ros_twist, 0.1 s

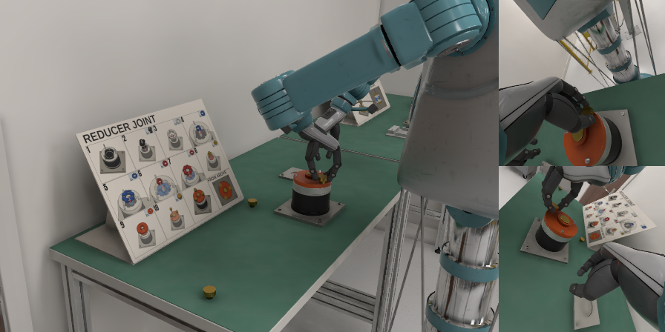R 491 -80 104, 0 0 -100, 26 97 0, 10, tips 16 29 124, 15 65 126, 7 43 74. L 372 73 118, 1 -1 -100, 67 74 0, 15, tips 20 -31 124, 24 -65 126, 5 -58 124. Base. Camera -364 1022 589, 68 -64 -36, -68 -73 3

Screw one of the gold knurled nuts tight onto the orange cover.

right_twist: {linear: {x: 0.000, y: 0.000, z: 0.000}, angular: {x: 0.00, y: 0.00, z: 0.00}}
right_gripper: {position: 0.011}
right_thumb: {thumb_x: 0.000, thumb_y: 0.000, thumb_z: 0.000}
right_index: {index_x: 0.000, index_y: 0.000, index_z: 0.000}
right_middle: {middle_x: 0.000, middle_y: 0.000, middle_z: 0.000}
left_twist: {linear: {x: -0.002, y: -0.003, z: 0.003}, angular: {x: 0.00, y: 0.00, z: 0.00}}
left_gripper: {position: 0.018}
left_thumb: {thumb_x: -0.002, thumb_y: 0.010, thumb_z: 0.002}
left_index: {index_x: -0.007, index_y: -0.016, index_z: 0.001}
left_middle: {middle_x: -0.002, middle_y: -0.012, middle_z: -0.001}
cmd_vel: {linear: {x: 0.000, y: 0.000}, angular: {z: 0.00}}
